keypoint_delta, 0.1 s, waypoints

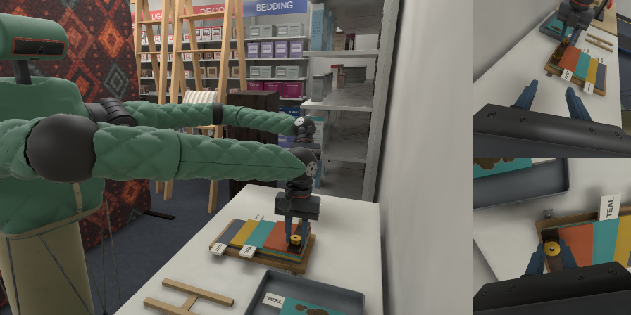R 152 452 714, 0 100 0, -94 0 34, 28. L 229 372 983, -11 62 -78, -99 0 15, 55. Camera 530, 0 30 95, 100 1 0

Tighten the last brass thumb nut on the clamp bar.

R500500500508500486492500513 L500499499499502501499501500
